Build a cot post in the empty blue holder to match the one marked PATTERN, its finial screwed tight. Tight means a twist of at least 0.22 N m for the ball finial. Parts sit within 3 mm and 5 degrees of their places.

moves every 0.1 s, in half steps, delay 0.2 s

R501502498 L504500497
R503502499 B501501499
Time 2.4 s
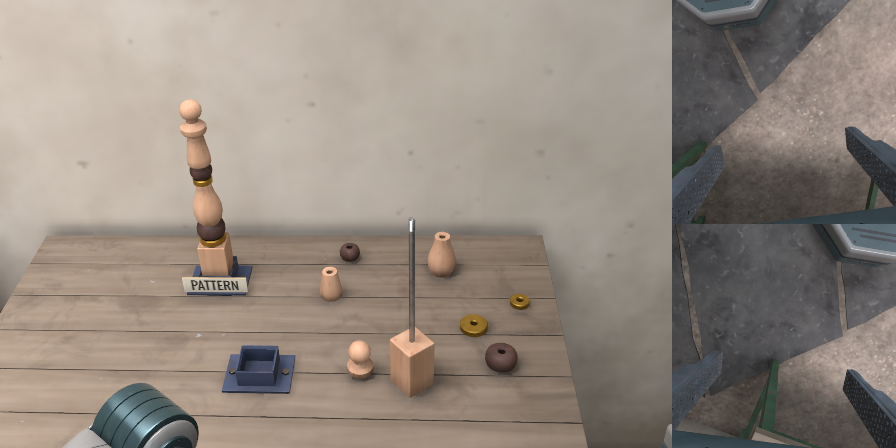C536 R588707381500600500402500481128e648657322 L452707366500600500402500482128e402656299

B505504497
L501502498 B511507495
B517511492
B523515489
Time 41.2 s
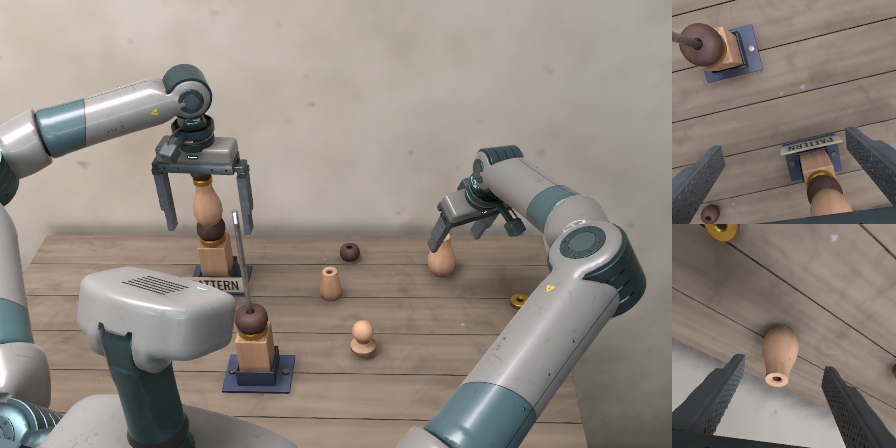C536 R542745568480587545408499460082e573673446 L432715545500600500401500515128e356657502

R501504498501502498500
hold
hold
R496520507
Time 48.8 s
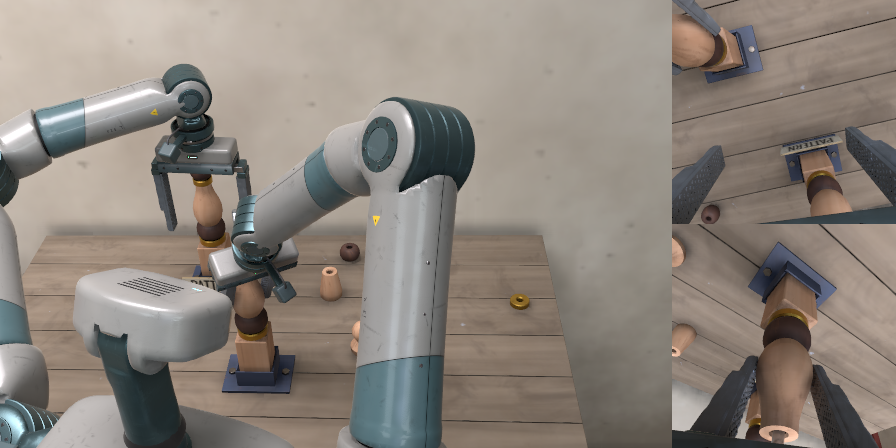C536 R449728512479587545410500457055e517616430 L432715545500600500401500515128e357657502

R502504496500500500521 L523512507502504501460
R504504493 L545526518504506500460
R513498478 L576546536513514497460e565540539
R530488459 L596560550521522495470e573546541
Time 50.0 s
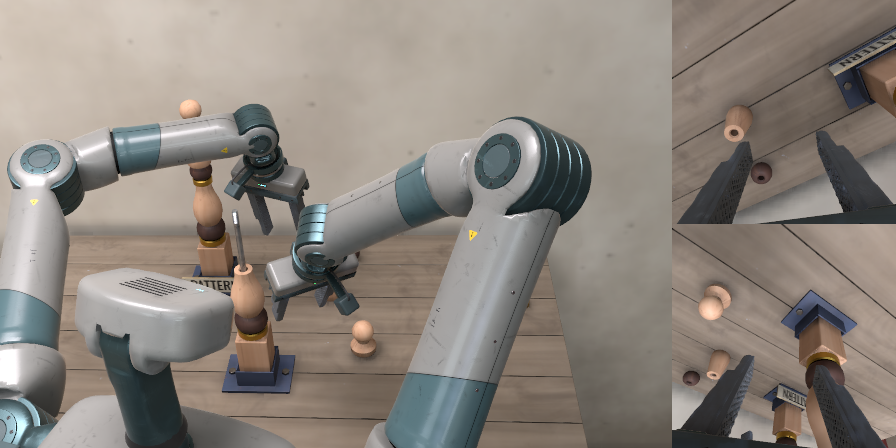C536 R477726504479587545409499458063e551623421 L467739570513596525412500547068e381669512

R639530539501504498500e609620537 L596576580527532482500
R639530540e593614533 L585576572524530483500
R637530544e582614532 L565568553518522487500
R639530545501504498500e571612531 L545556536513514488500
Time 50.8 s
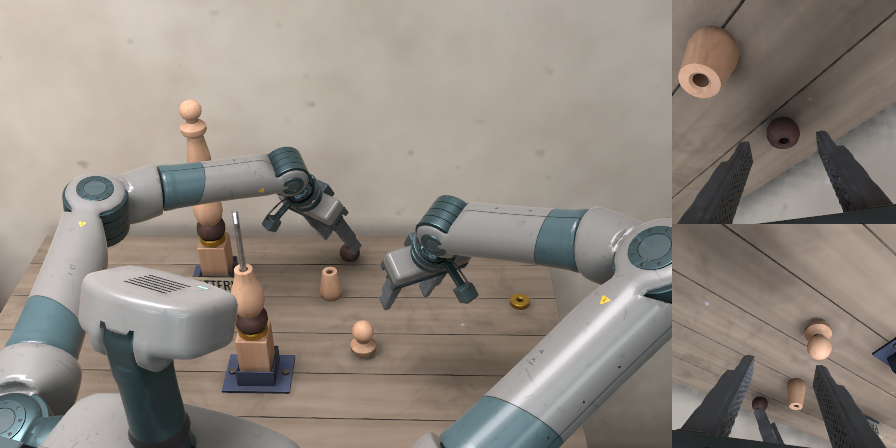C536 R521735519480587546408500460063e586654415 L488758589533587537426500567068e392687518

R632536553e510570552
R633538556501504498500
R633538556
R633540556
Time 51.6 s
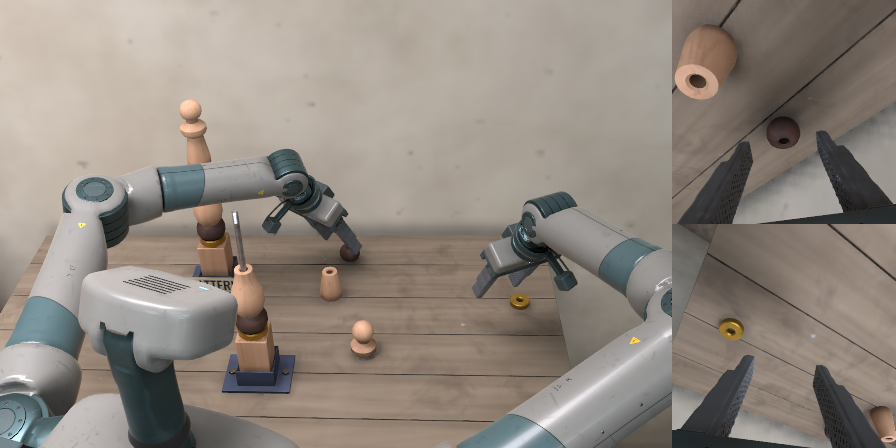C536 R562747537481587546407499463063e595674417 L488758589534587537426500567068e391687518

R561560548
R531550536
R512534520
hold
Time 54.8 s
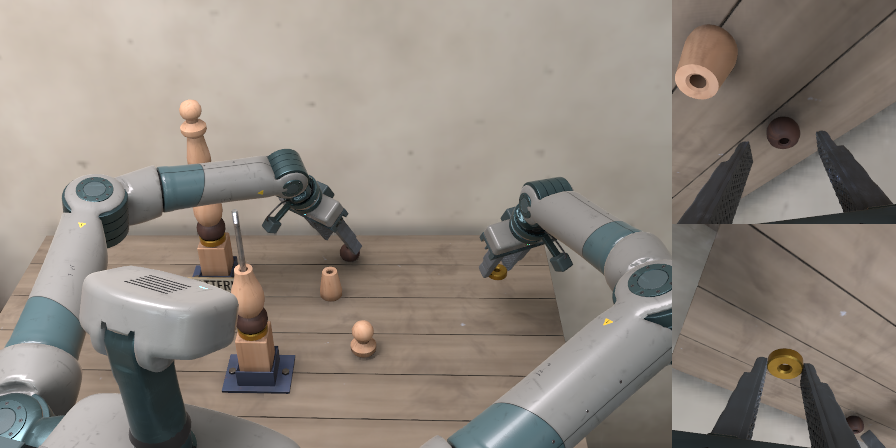C536 R555743548482586547407500463036e588670426 L488758589534587537426500567068e391687518

R388408455
R387408457500498500500e437448549
R387408457e432446551
R387406457500496500500e427446551
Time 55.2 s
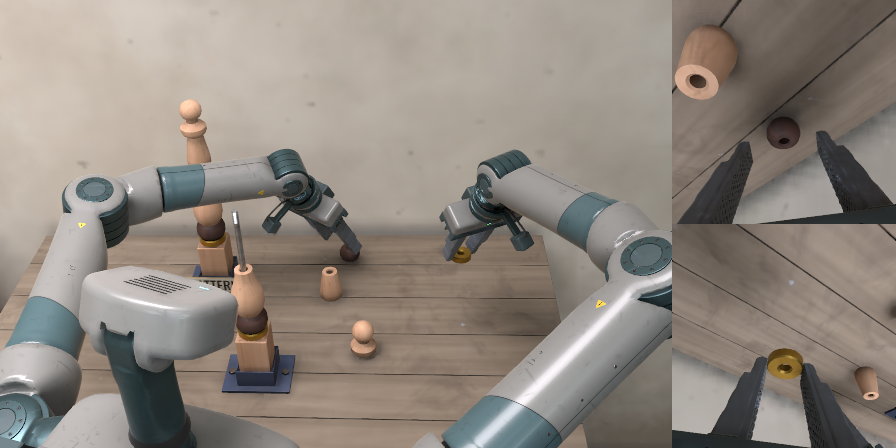C536 R537728542482587546407500462036e584658424 L488758589534587537426500567068e391687518

R386406456e425448552
R386406456e422450553
R386408456e419450555
R386408456499498502500e414452555
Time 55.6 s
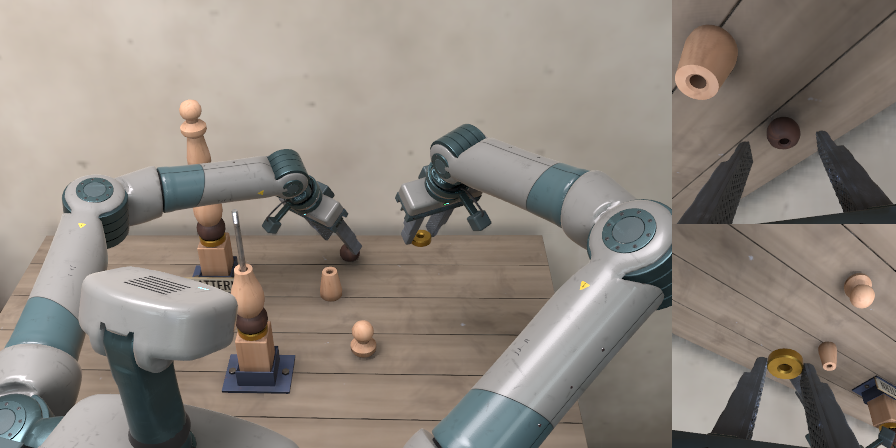C536 R518713535481587546408501461036e576646423 L488758589534587537426500567068e391687518

R386410456e410454555
R383410457e407456556
R383412457500498500500e402458556
R381414456e401460555
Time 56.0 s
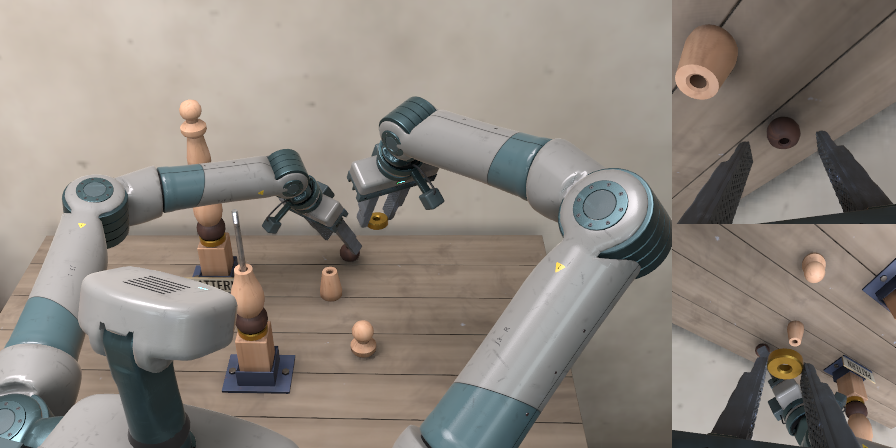C536 R499698529480587546408500460036e567635422 L488759589534587537426500567068e391687518

R379418455500496500500e396464555
R378422454e393466556
R373426454e389470556
R371432453e386472557
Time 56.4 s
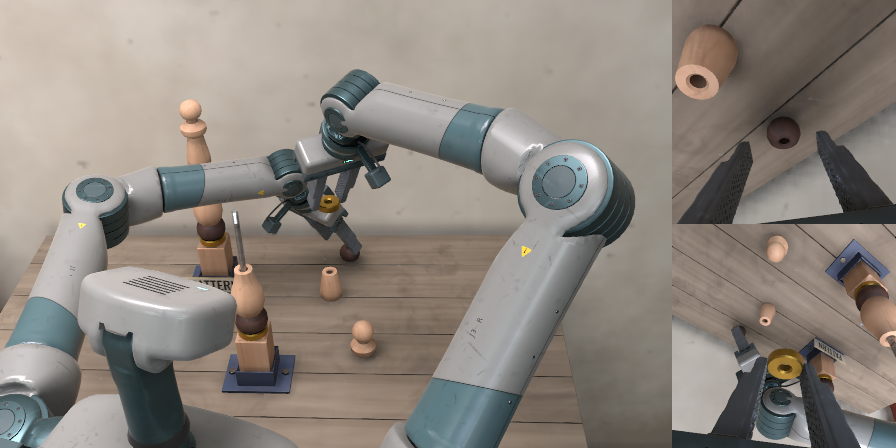C536 R480685522480587545409500459036e554625421 L488758589534587537426500567068e392687518

R373442454502498501500e385478559
R378454457e388486558
R400468463e402496558
R425480471e419506560
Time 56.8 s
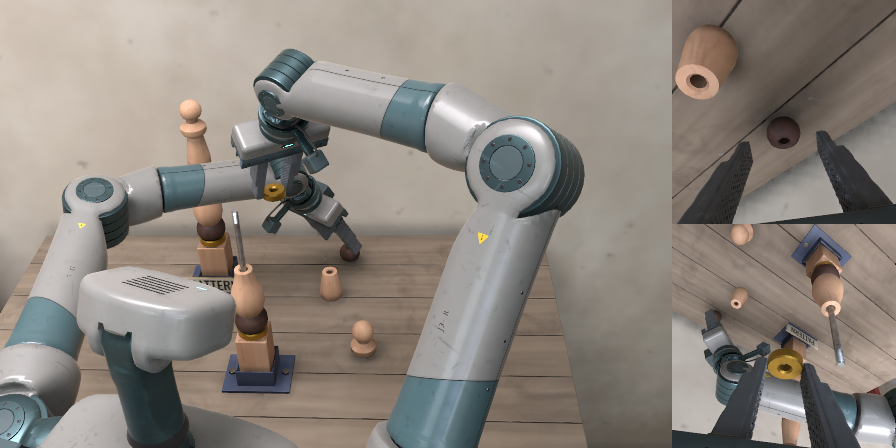C536 R459675516480587546409501458036e540617421 L488758589534587537426500567068e392687518

R455488482e441514560
R480494490e456520561
Re467524562
hold
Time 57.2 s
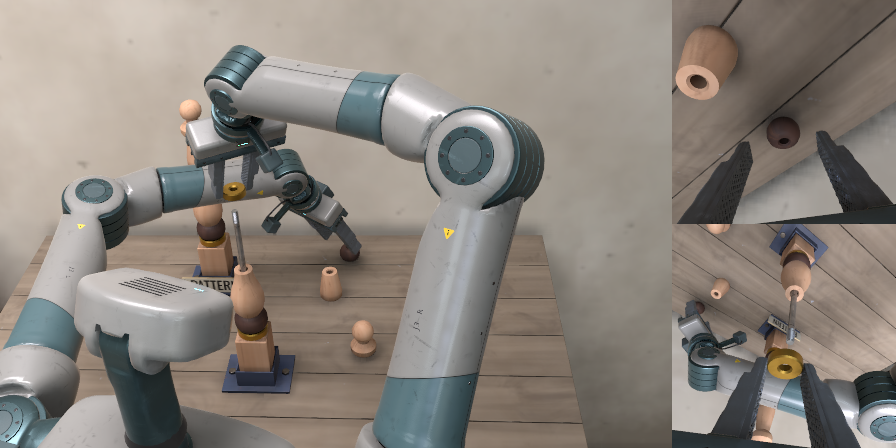C536 R449672512480587546409501458036e533615421 L488758589534587537426500567068e392687518

hold
R502520496
R499538497
R501546498e476530566
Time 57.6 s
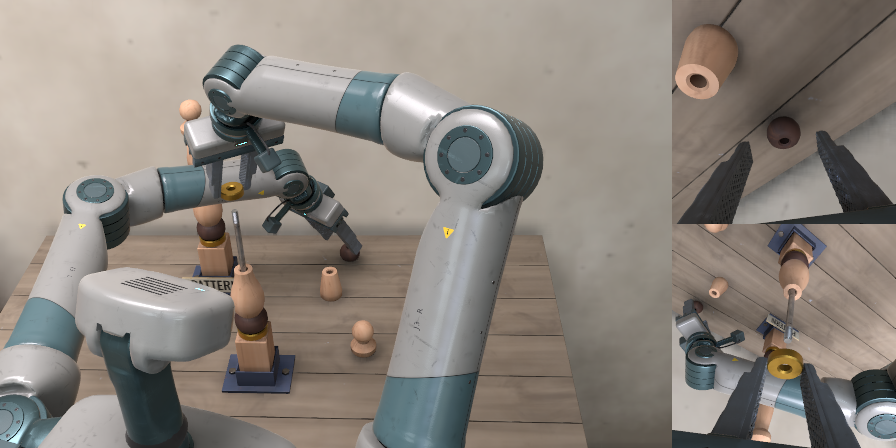C536 R449673512479587546409500458036e533615421 L488758589534587537426500567068e392687518

R502540496e474530565
R502532496e476528562
R501532494e475530563
R502542496e476532566
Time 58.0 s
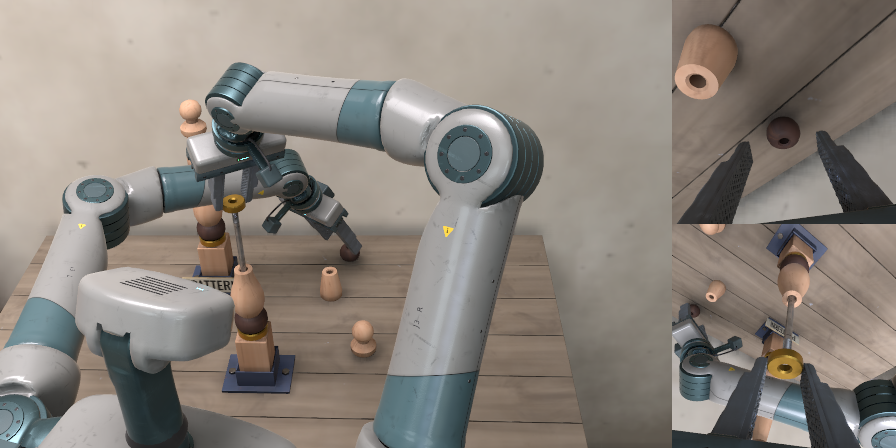C536 R449680513479587546409500458036e533616422 L488758589534587537426500567068e392687518

R502558496e477534569
R502582496e476536575
R502602496e474540579
R500608496e470540581
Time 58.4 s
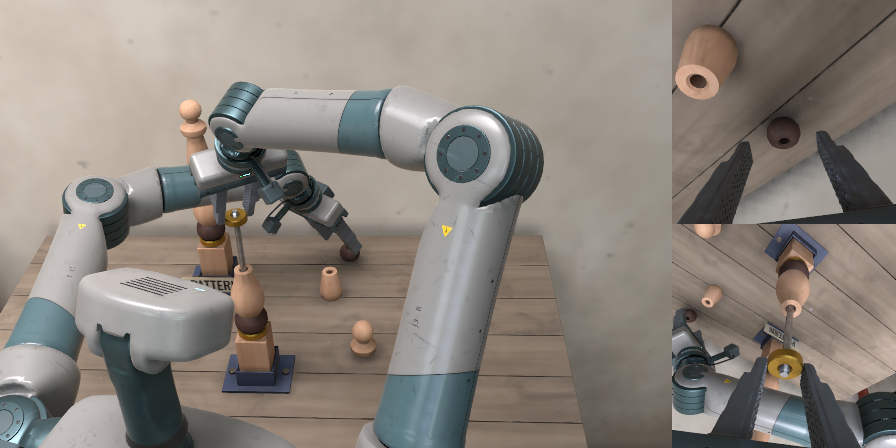C536 R449688513479587546409500458036e533617424 L488758589534587537426500567068e392687518

R500604496e469542580
R500584496e469540576
R503560495e473540572
R503534495e478538565
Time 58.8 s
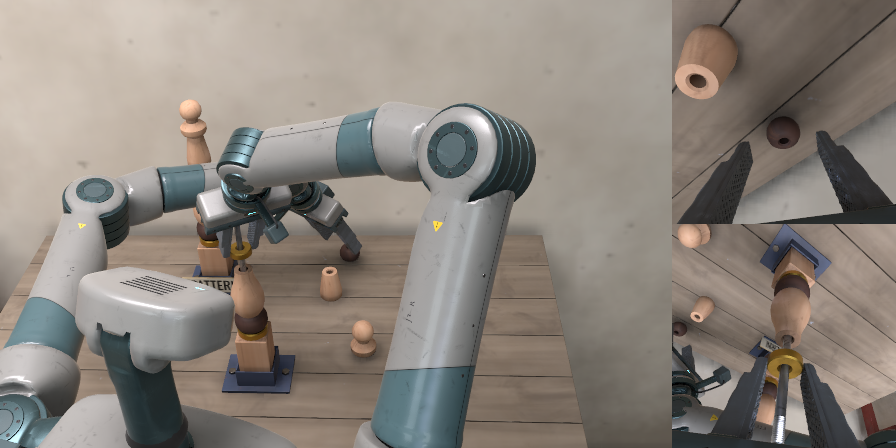C536 R449705513479587546409500458036e531618427 L488758589534587537426500567068e392687518

R503516495500500500500e483536561
Re485534557
hold
hold
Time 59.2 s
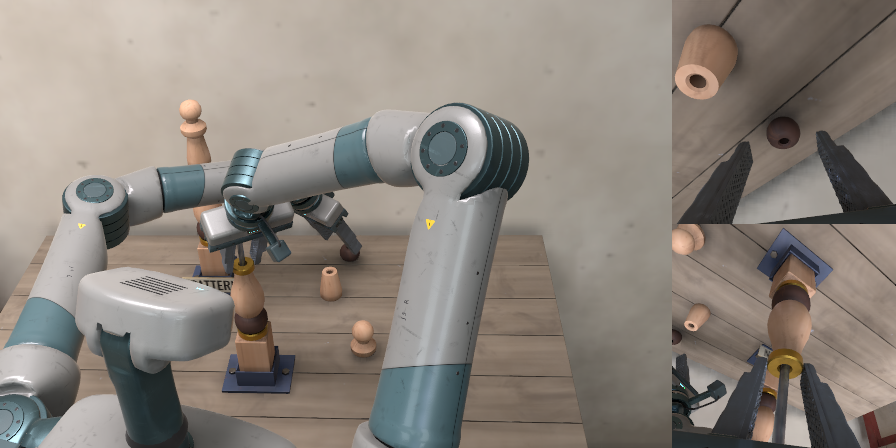C536 R449709513479587545409500458036e530618428 L488758589534587537426500567068e392687518

R501502498500500500524 L508518502
R503500495 L515534510
R510496480 L521548515
R522490462 L522550518
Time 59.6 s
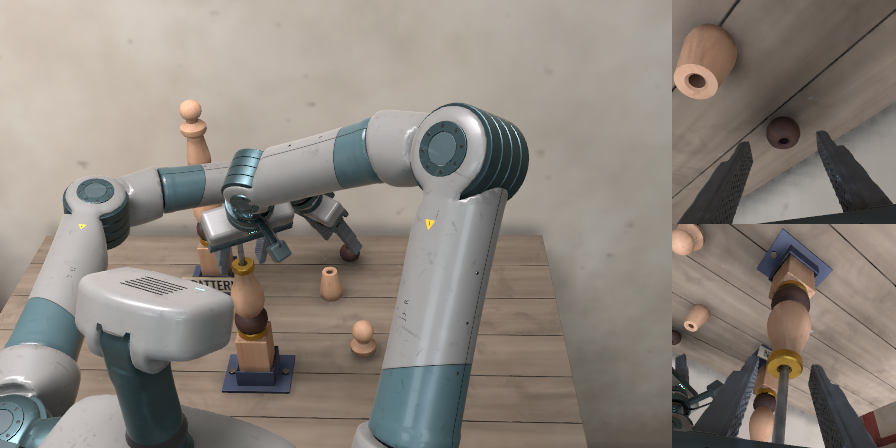C536 R449709513479587545409500458060e530618428 L489760590534587537426500567068e393688518

R543488441e530514508 L521542513
R562496430500498500500e547518499 L514530507
R581522449500496500500e560532514 L509518500
R592550477500494500500e565552539 L504508497502498501460
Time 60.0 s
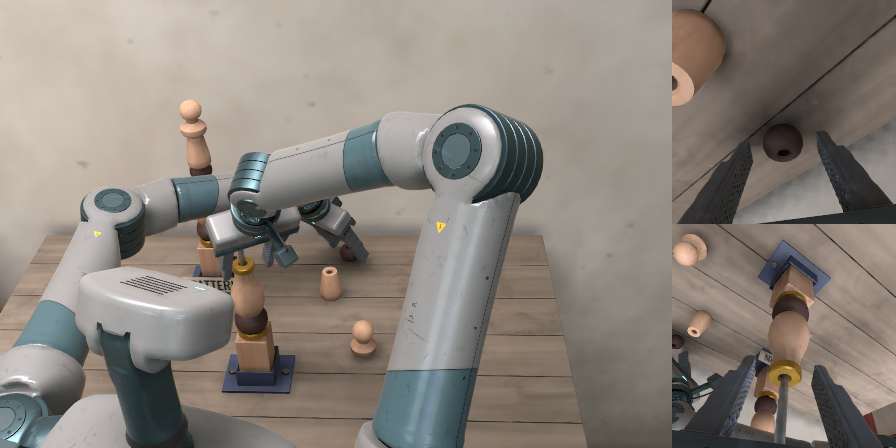C536 R454708506479587545409500458060e536616422 L492768593534587536426500567068e398693518

R594574509500494500500e562570567 L502502496502498501460
R591588528500492500500e557580582 L502502496502500501460
R584590542500492500500 L501500494500500500460
R581590548 L501496494
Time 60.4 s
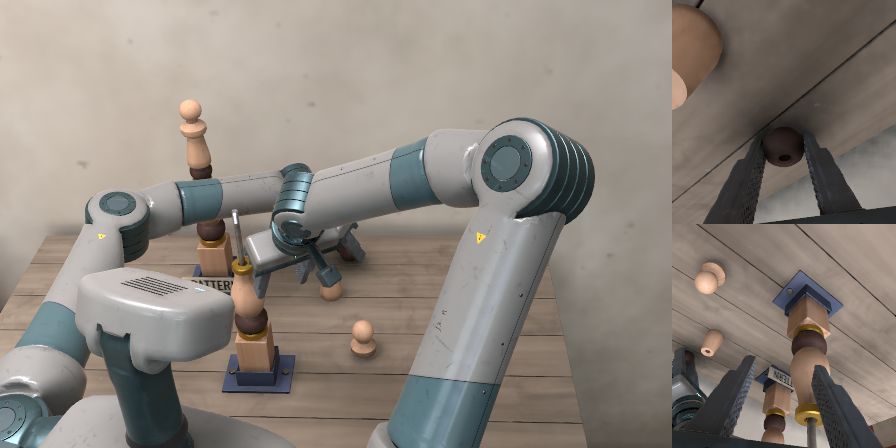C536 R468717505477586545411500454060e548621421 L492769594533587537425500567040e399694518

R573584550501494498500 L500480491
R567576549501496498500 L499458488
R552560539501496498500 L493426479
R540544527 L488400467
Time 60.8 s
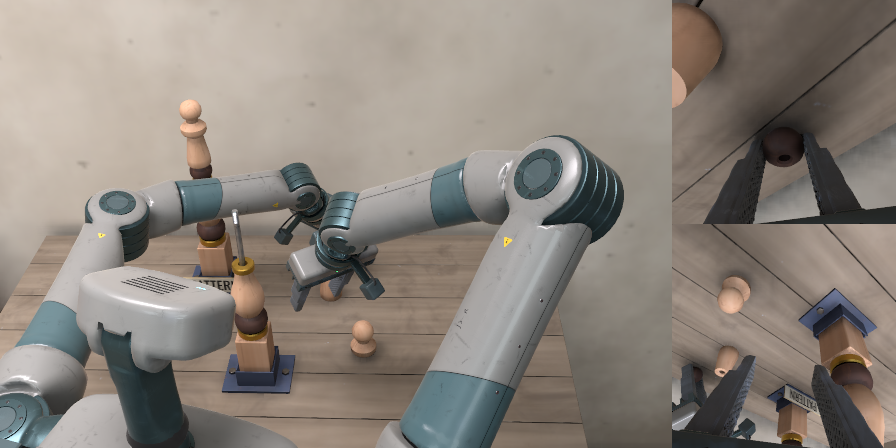C536 R481730513475587543413500451060e557632428 L492767594533587537425500567040e398693518

R524526514 L478382451500502500500
Re489538553 L470374436
L463376423
L460380415499502502500
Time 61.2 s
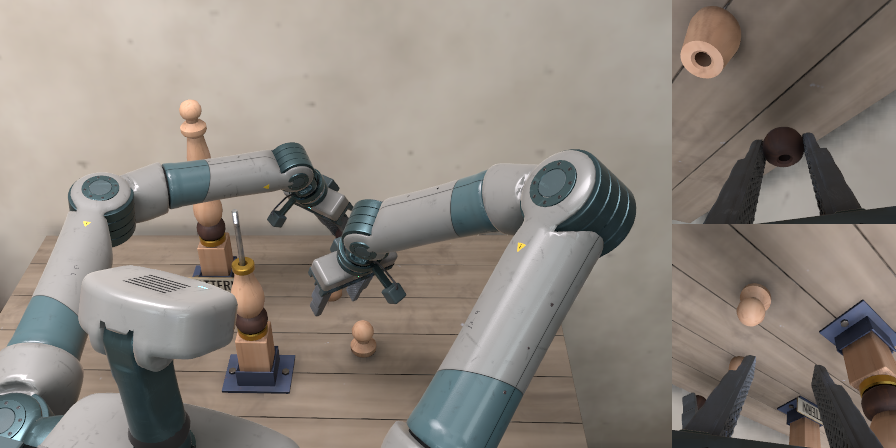C536 R486736517475587543413500450060e561637431 L489750588534586537426500567040e391683517

L458384410
L459386408
L457388407499502502500e453460483
L457388407e452460480
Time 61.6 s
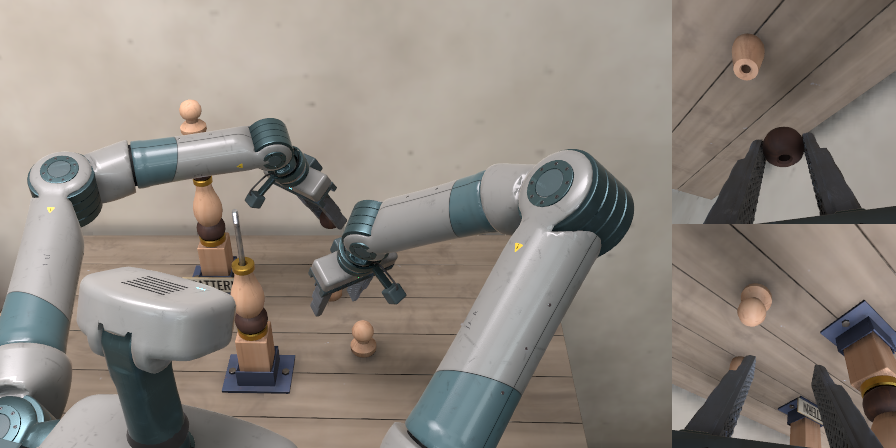C536 R485736517475587543413500450060e560636430 L482732575534586537426500568040e381671513

L458388405e453462478
L458388405499502502500e455468478
L456388404e456470476
L456388404497502501500e456472476
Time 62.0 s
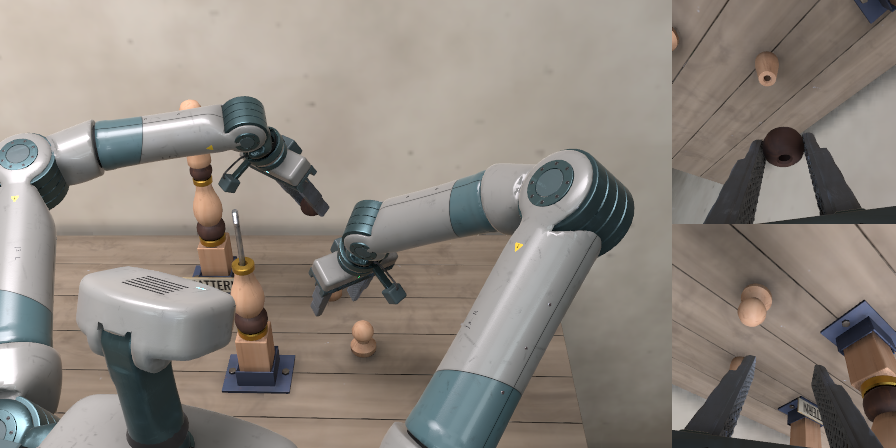C536 R485736517475587543413500450060e560636431 L475714561534586538427499568040e371660507

L457390402497502501500e456474476
L456392400e459476475
L457394398499504502500e459478475
L455398394e458480472
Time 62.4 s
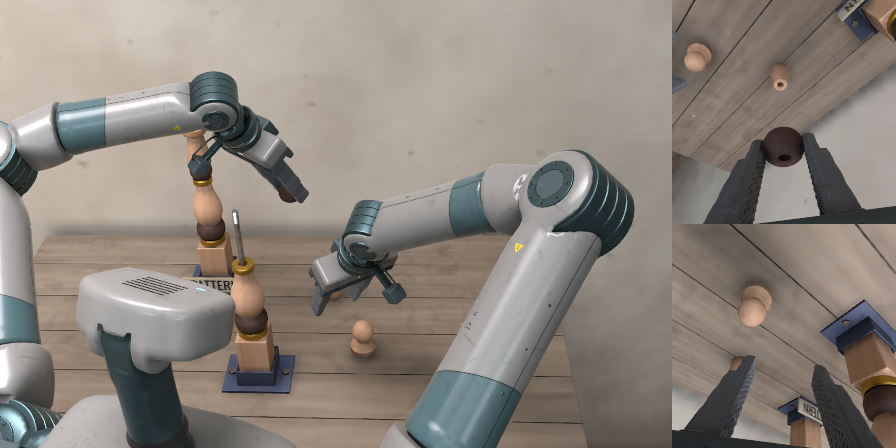C536 R485736517475587543413500450060e561636431 L468696546535586537427500569040e363650500

L455402390e456482471
L452412386497502501500e454486472
L453424385e451492473
L455440388497502501500e453498478
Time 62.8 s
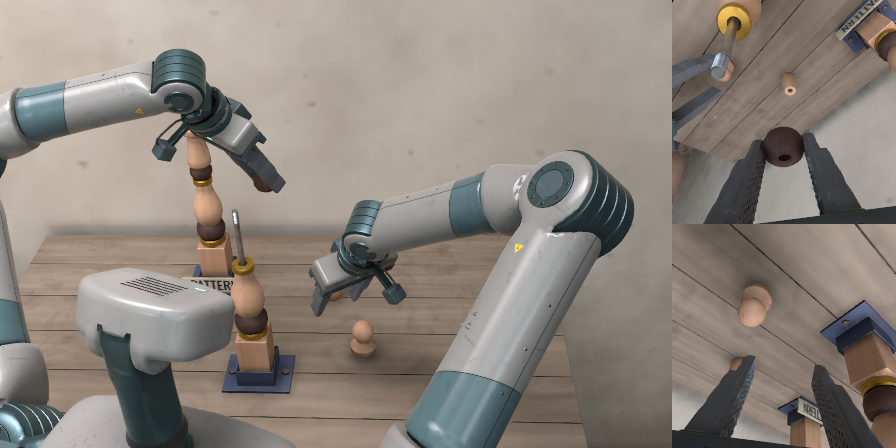C536 R485736517475587543413500450060e561637431 L459679528535586537428499570040e356642492

L463458403e458508486
L473474424e466516496
L485486450
R504502497 L496494473
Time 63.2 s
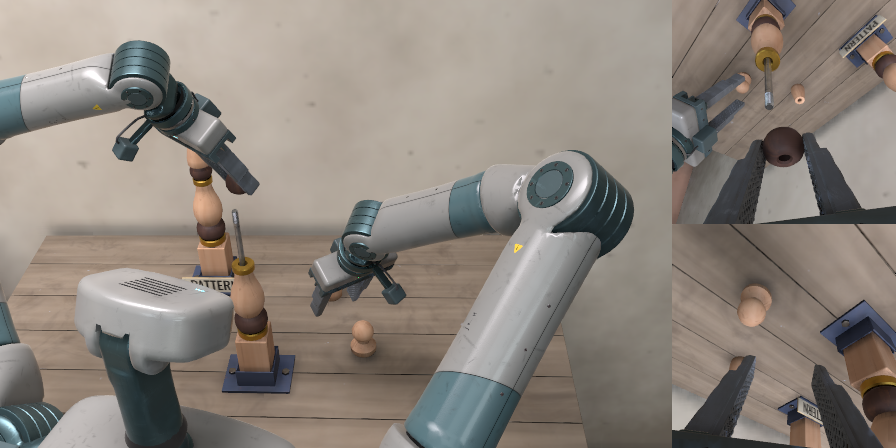C536 R485736517475587543413500450060e561637431 L452673515535586536429499570040e350638485

hold
hold
hold
hold
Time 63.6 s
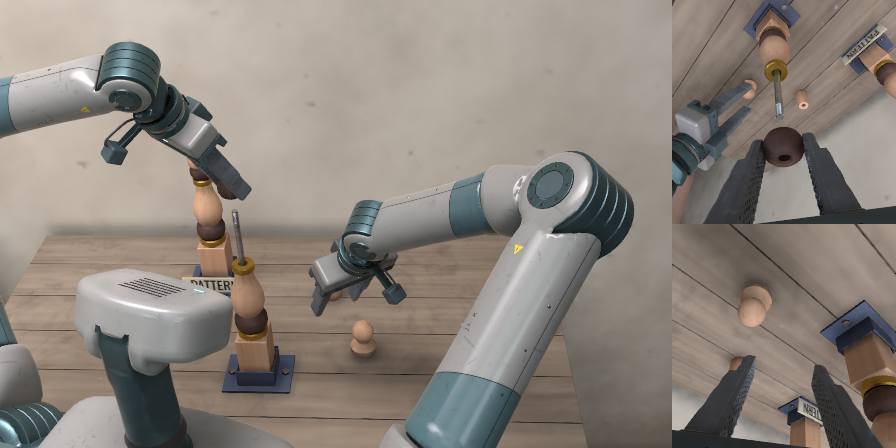C536 R486736517475587543413500450060e561637431 L451672512535587536429500570040e350637484

hold
hold
L506498492
L507498490
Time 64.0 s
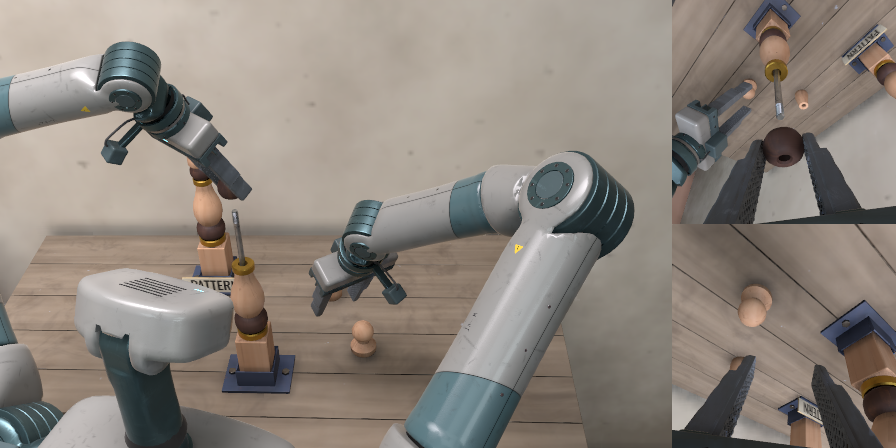C536 R486736517475587543413500450060e561637431 L451672512535587536429500570040e350637484

hold
hold
hold
hold
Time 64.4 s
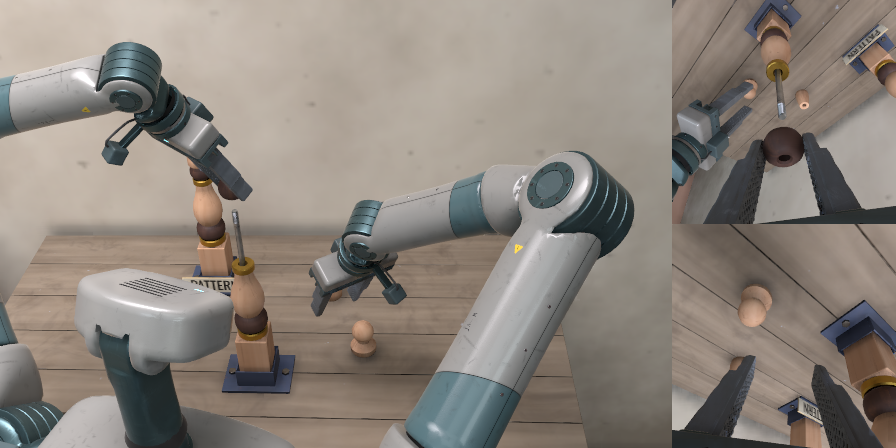C536 R486736517475587543413500450060e561637431 L452672511535587536429500570040e350637484

L502518496
L501534498
L501544498
L501538498
